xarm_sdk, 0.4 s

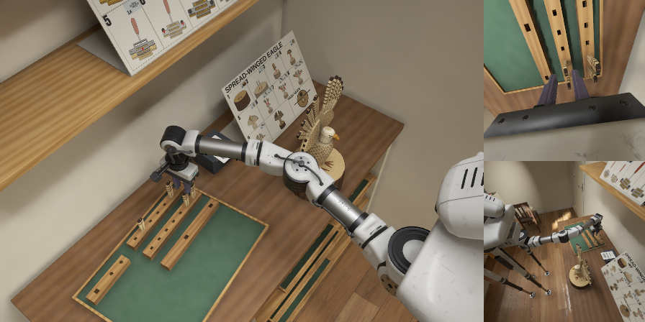R 930 52 991, -1 0 -100, 99 11 -1, 28. Base. Camera 235 636 2209, 39 -50 -78, -80 -60 -1
arm.set_servo_cartesian([929.7, 52.2, 990.8, -179.7, -0.1, 96.1])
arm.set_gripper_position(217)
base.move(0.0, 0.0, 0.0)

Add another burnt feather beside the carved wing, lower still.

arm.set_servo_cartesian([929.9, 51.2, 985.8, -179.8, -0.1, 96.1])
